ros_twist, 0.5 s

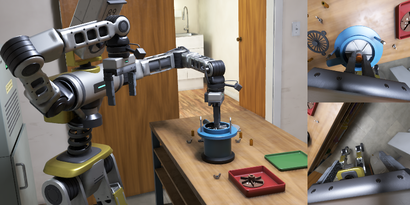R 296 -171 1224, 0 0 -100, 0 -100 0, 110. L 438 287 1021, 1 0 -100, 16 -99 0, 17. Base. Camera 910 -1141 1497, -45 86 -25, 89 45 -6

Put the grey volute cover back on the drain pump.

right_twist: {linear: {x: 0.000, y: 0.000, z: 0.000}, angular: {x: 0.00, y: 0.00, z: 0.00}}
right_gripper: {position: 0.110}
left_twist: {linear: {x: 0.000, y: 0.000, z: -0.001}, angular: {x: 0.01, y: 0.00, z: 0.00}}
left_gripper: {position: 0.034}
cmd_vel: {linear: {x: 0.000, y: 0.000}, angular: {z: 0.000}}
